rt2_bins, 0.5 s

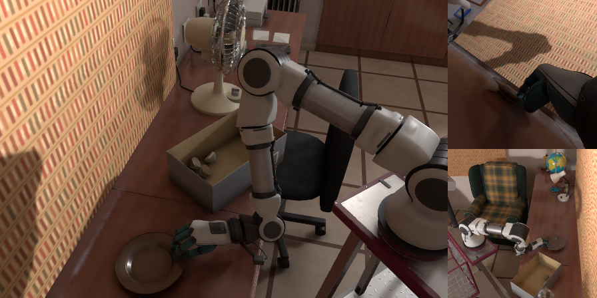R 732 -391 748, 72 -28 -63, 60 -18 78, 3, tips 15 32 125, 21 50 124, 3 50 124, -12 49 121. Camera 924 116 1585, -40 -62 -67, -85 52 1

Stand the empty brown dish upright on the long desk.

0 112 133 135 133 136 128 127 128 113 128 128 146 129 129 147 129 128 147 129
